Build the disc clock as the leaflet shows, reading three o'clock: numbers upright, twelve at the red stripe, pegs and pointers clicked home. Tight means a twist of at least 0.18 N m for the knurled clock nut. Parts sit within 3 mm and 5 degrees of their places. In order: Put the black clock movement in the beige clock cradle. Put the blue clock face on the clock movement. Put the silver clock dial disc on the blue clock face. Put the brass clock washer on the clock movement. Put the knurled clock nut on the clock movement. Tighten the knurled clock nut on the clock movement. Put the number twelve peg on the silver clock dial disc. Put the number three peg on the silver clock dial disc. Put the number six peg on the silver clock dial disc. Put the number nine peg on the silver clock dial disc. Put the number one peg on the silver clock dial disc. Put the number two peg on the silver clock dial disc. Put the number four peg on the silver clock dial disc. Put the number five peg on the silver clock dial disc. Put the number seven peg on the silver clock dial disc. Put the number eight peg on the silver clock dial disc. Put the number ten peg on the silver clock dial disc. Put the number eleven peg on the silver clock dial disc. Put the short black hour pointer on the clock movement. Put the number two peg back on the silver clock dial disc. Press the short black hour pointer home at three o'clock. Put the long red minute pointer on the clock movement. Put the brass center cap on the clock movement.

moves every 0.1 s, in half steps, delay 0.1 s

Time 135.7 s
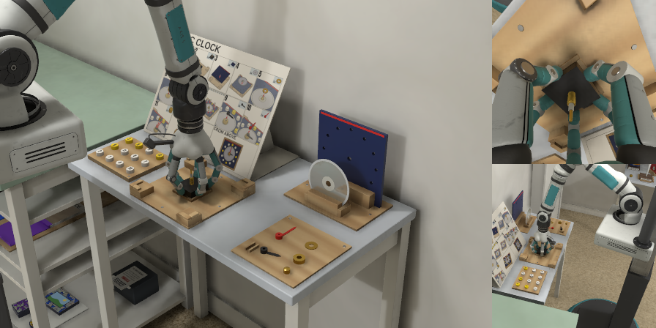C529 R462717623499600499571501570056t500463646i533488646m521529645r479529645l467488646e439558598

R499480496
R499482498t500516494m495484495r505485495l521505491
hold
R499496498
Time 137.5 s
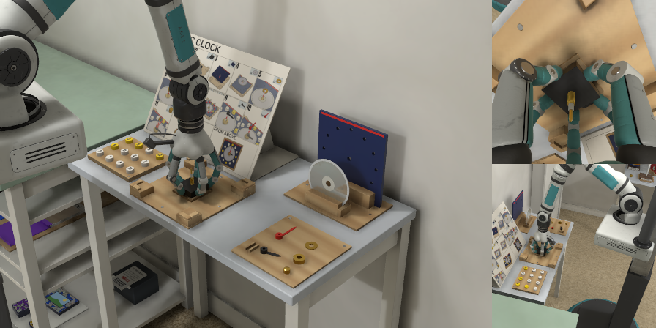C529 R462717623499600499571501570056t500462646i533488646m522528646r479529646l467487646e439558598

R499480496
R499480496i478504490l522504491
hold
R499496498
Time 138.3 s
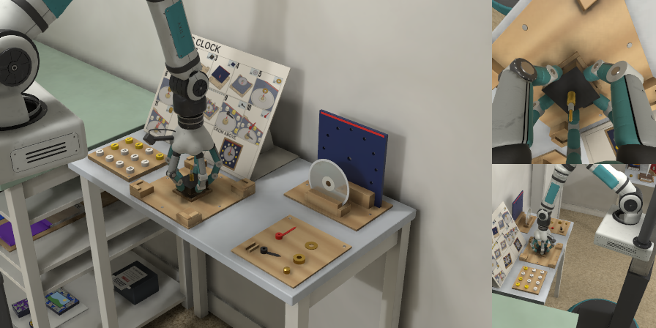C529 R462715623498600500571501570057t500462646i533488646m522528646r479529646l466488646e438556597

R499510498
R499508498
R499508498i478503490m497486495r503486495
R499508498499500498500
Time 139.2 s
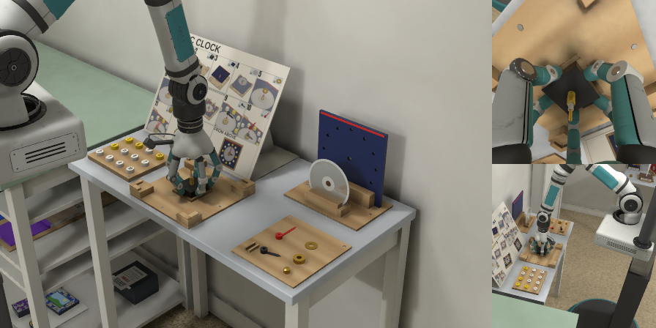C529 R462717623499600499571501570057t500462646i533488646m522528645r479528646l467487646e438558598

R499480496m498486496r502487496
hold
R499496498
hold
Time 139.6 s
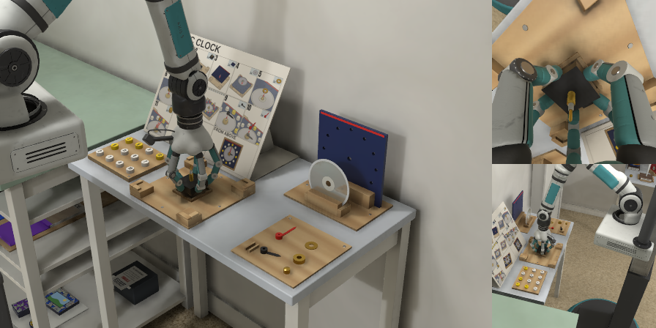C529 R462714623499600499571501570057t500462646i533488646m522528646r478529646l466487646e438556597

hold
R501504497
R501510497
R501512497
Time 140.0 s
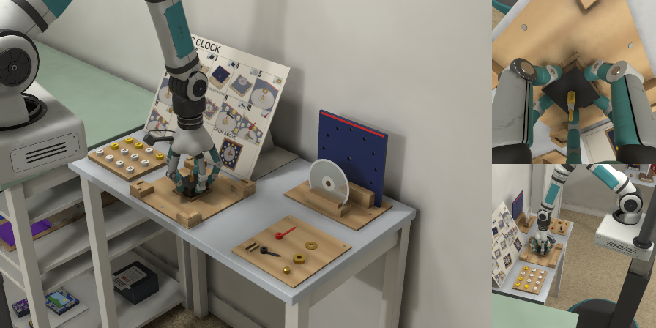C529 R462716623499600499571501570057t500462646i533488646m522528646r478529646l466487646e438557598

R499510498
R499506498
R499500498
Rt500517493m498487496l522503491
R499500498501500502500
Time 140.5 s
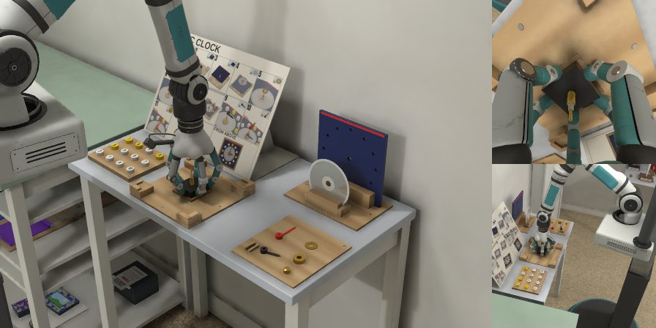C529 R462717623499600499571501570057t500462646i533488646m522528646r478529646l466487646e439558598

hold
hold
Rt500516494i485502495r502488497l515502495
Rt500508499i496498499m501496501r498496501l504498500
Rt500487505i520491506m511510505r488511505l480492506
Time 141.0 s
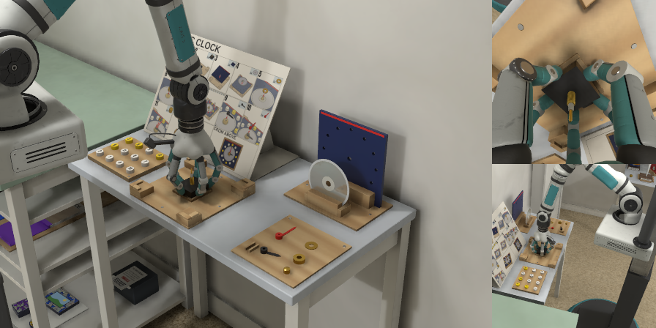C529 R462717623499600499571501570057t500462646i533488646m522528646r478529646l466487646e439558598

Rt500463505i559481497m522530505r477530505l441481497
Rt500455500i569481488m525536502r476536502l430480488
Rt500465496m518530497r481530498
Rt500482495m512520495r488520495l476494487
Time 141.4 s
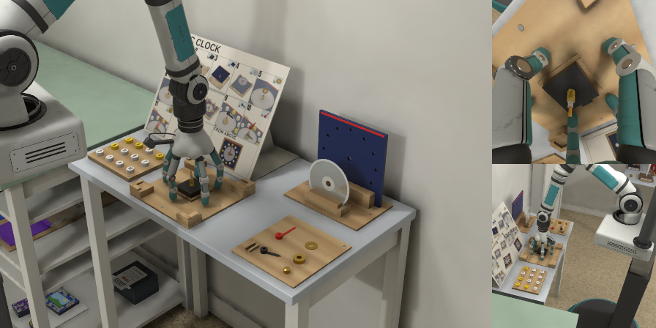C529 R462717623499600499571501570131t500422650i591469644m543557651r457557651l409469644e439559598

Ri512496491m508512496r492512496l487496491
Rt500496499i510497491l490497492
Rt500497499
hold
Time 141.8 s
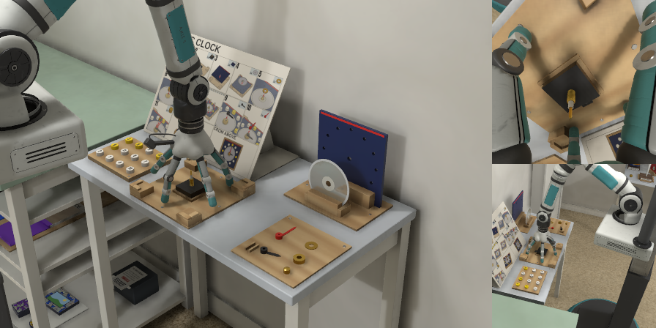C529 R462717623499600499571502570158t500410647i610464632m553572647r448572647l390464631e439559598

R499496498t500505500m499499500r501499500
R499478498t500509500m497496500r503496500
R499456498t500511500m495493500r505493500
R499442496t500510500m494492500r506492500
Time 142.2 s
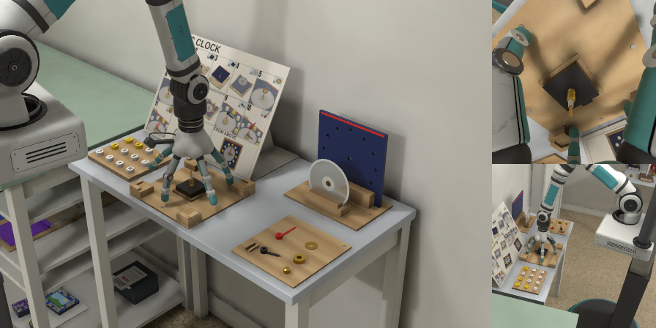C529 R462714623499600499571501570154t500416647i613464629m551570647r450569647l388464630e437555597

R501438496t500508500m494492500r506492500
R505438496t500506500m494492500r506491500
R509440495t500505500m494491500r506491500
R521444493t500505500m494491500r506491500
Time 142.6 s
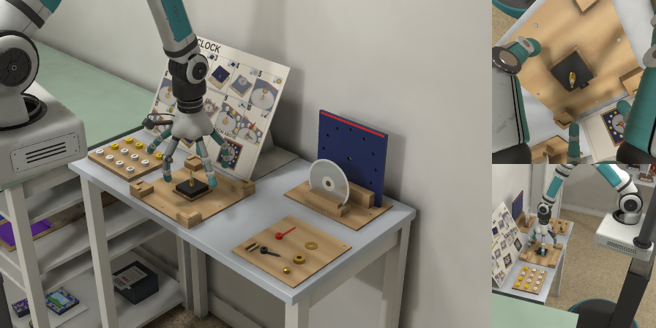C529 R463701622499600500571501570130t500427647i613464629m543559647r457559647l388464630e432545591

R533450491t500506500m493491500r507491500
R543456489502500499500t500507500m493491500r507491500
R547462488t500507500m493491500r507491500
R548464487t500508500m493491500r507491500
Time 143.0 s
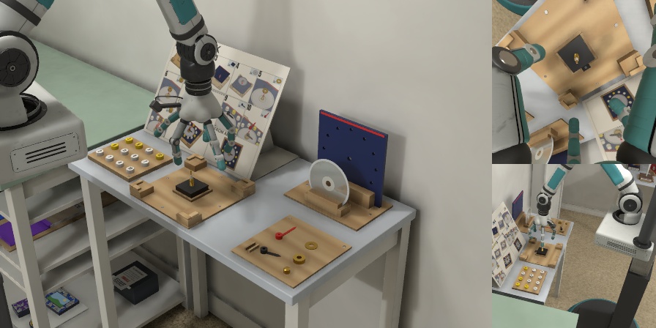C529 R470691621499600500571501570107t500434647i613464629m535548647r465548647l388464630e432541584

R548466487t500508500m493491500r507491500
R549464489499500498500t500508500m493491500r507491500
R550464486t500508500m493490500r507490500
R548464487t500509500m493490500r507490500
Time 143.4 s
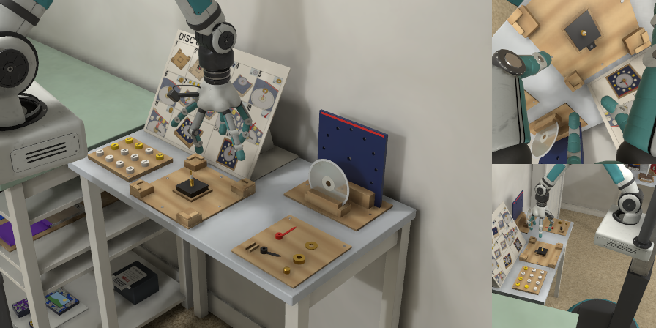C529 R480684619499600500571500570086t500443647i613464629m528539647r472539647l388464630e433539581

R548464487t500510500m493490500r507490500
R548466487t500511500m493490500r507490500
R550466486t500511500m493490500r507490500
R552468490t500511500r504495500
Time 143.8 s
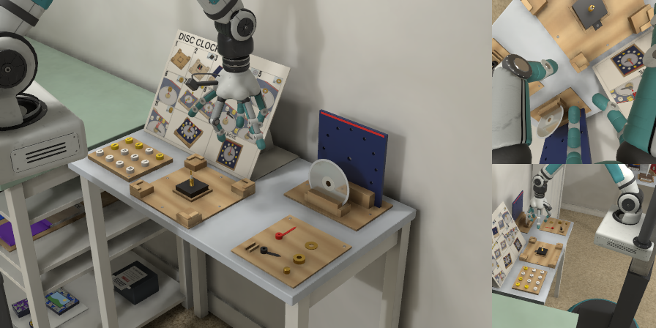C529 R492676616499600500571500570055t500457647i613464629m519526647r482526647l388464630e435539577

R552470492t500511499m496495499r504495499
R552472492t500511499m497496499r502496499
R555472493t500511500
R556472495t500501500i500500501m498497499r502497499
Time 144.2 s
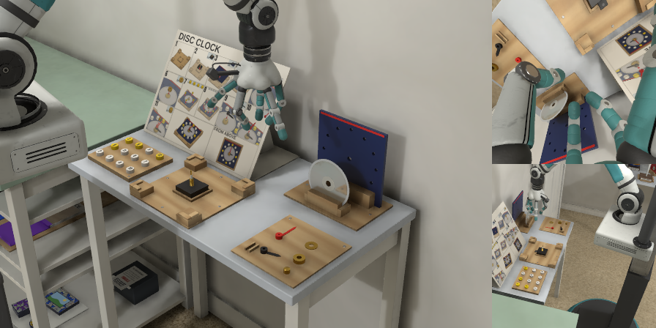C529 R504670615499600500571500570036t500471646i613464629m514520647r486520647l388464630e439540575

R556476497t500505497i499500502m496494497r505494497l502501502
R557478499t500502500i500500501m500500501r500500501l500500499
R558480501t500502500m500499500r501500500
R558482501t500505498i498501502m498497498r502497498l501500501
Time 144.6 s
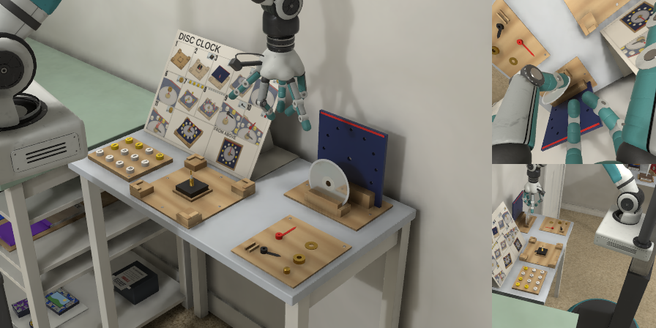C529 R515665615499600500571501570026t500476645i613463629m512516645r489516645l389464631e442544575

R556486503t500500501i501500499m501502501r499502501l498499499
R558486507t500500501i501499499m500501500r499500500
R558488507t500504499i499500500m498497499r502497499l502501502
R558488507t500500501i502499498m502502501r498502501l499500499
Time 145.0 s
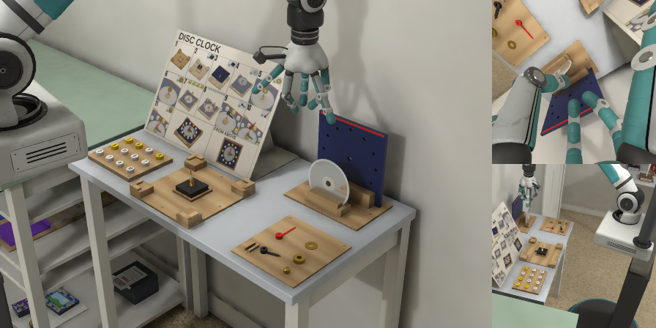C529 R529662617499600500571501570027t500477646i611464631m512517646r488517646l388464630e450552576

R558490507r498503501
R558492507
R558496507501500497500
R557506505
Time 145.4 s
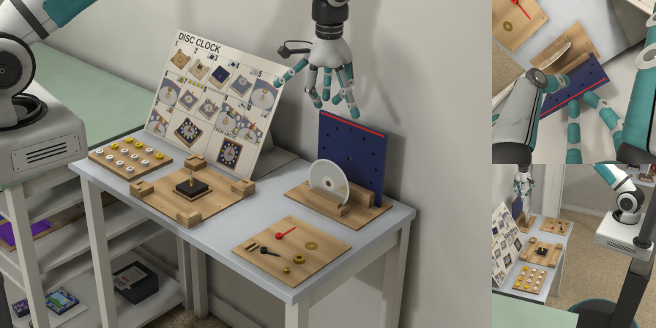C529 R543660619499600500571501570030t500477647i613463629m513518646r487518646l389464631e457563578

R552518503
R539530501
R523534500
R511520500
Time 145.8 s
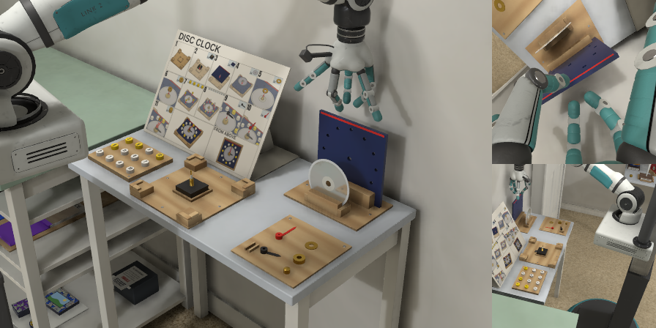C529 R553665620500600500571500570030t500477647i613463629m514519647r486519646l389464631e463577579

R502504499
hold
hold
R497516499
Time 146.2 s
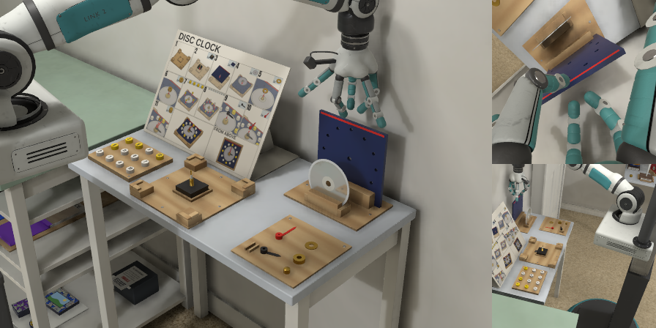C529 R554667620500600500571500570030t500477647i613463629m514519647r486519646l389464631e463578579

R497536499
R497546499
R497544499
R497536499
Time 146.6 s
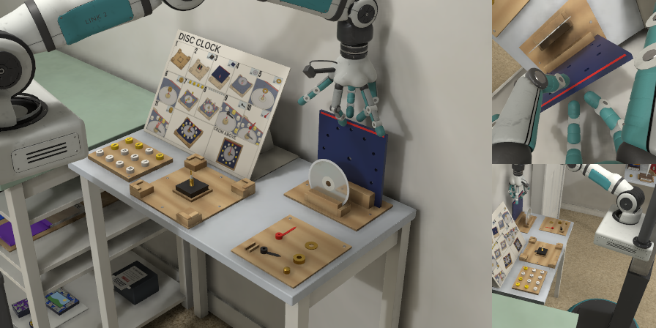C529 R554675620500600500571500570030t500477647i613463629m514519647r486519646l389464631e465583579

R497522499
R497510499
hold
hold
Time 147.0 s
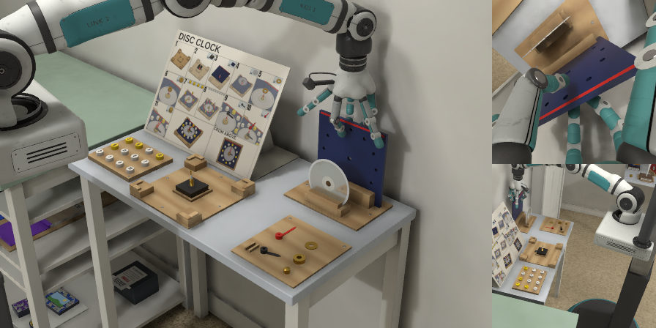C529 R554680620500600500571500570030t500477647i613463629m514519647r486519646l389464631e465585580

hold
Rt500504500m498497500r502498500l498499498
Rt500505500m497496500r503496500
Rt500506500m497496500
Rt500506500m497496500r503496500
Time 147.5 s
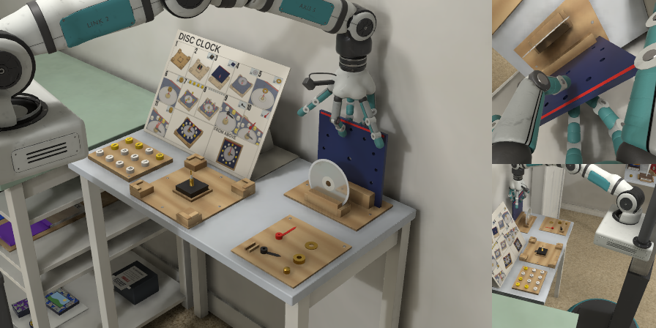C529 R554680620500600500571500570022t500482647i613463629m511515647r488516647l388463630e465585580

Rt500506500m497496500r503496500
Rt500506500m497496500r503496500
Rt500506500m496495500r503496500
Rt500506500m496495500r503496500
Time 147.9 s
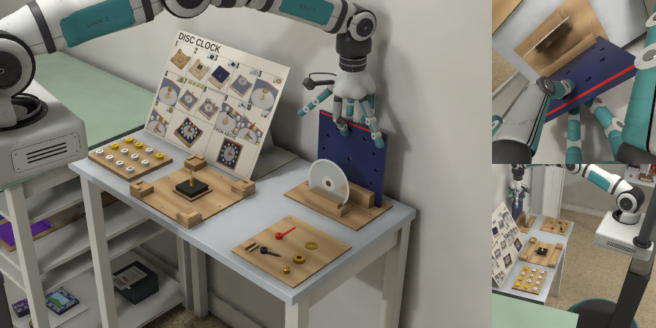C529 R554679620500600500571500570010t500489647i613463629m508511647r492512647l387463629e465585580

Rt500503500r503495500
Rt500505497m497496497r502497498
Rt500513491i497501503m493490492r506491493l502501502
Rt500521485i494502505m489485487r510486488l505502505
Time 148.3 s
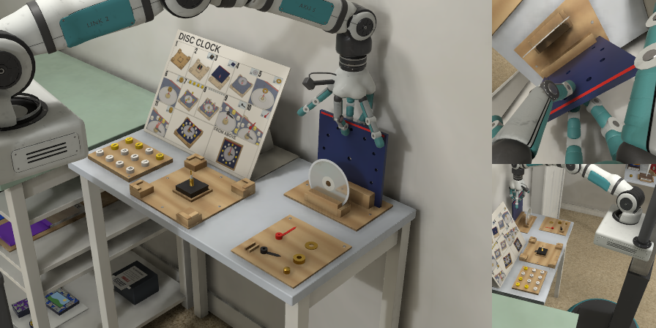C529 R554680620500600500571500570006t500490647i613463629m507510647r493510647l388463630e465585580

Rt500522485i493502506m488483487r511484488l508503507
Ri494502505m489483487l508502506
Ri494502505l506502505
Ri494502505l506502505
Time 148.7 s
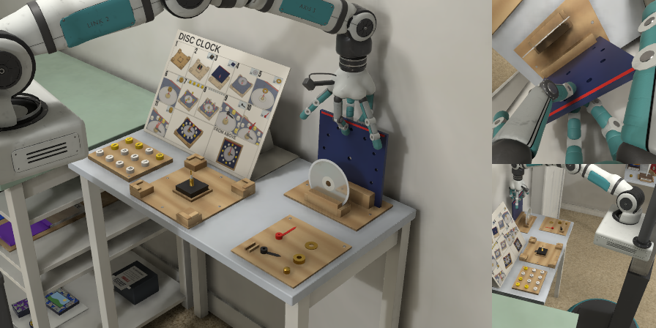C529 R554680620500600500571500570005t500491646i605466636m506510647r494510646l396466637e465585580

Ri494502504l506502504
Rl503501502
Rm490483488l502501501
Ri495502503l503501502
hold
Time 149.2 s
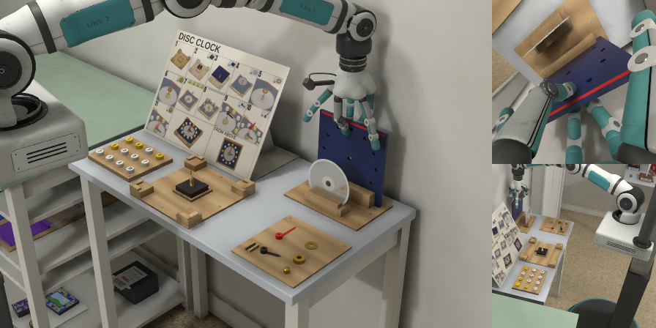C529 R554680620500600500571500570005t500491646i598468641m506509647r494510646l402468641e465585580

Ri494502503l504501502
hold
hold
R497480497i496501502l503501501
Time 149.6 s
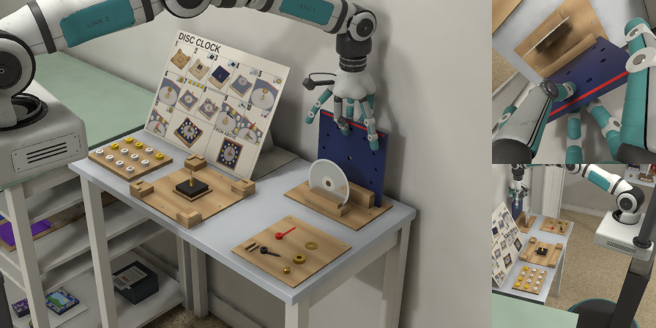C529 R554680620500600500571500570005t500491646i592470644m506509647r494510646l406469643e465585580

R497462497
R499442498r509484489l503501502
R499428498l503501501
R497408497
